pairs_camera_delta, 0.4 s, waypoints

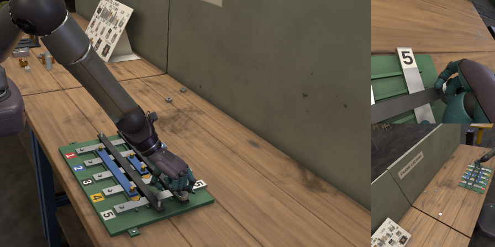R -34 181 1115, -4 89 45, 97 15 -20, 36, tips 15 10 114, 16 78 114, 7 44 74, -10 40 66, -21 39 59. Base. Camera 702, 5 -89 -45

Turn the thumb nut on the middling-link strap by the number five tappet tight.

position x=-19 y=+14 z=-29 rotation rx=-0.2 ry=+0.2 rz=+0.3 grip=+3 thumb thumb_x=+0 thumb_y=+0 thumb_z=+0 index index_x=-1 index_y=+7 index_z=+1 middle middle_x=+0 middle_y=+0 middle_z=+0 ring ring_x=+0 ring_y=+0 ring_z=+0 little little_x=+0 little_y=+0 little_z=+0 | base forward=+0 left=+0 turn_left=-0.1
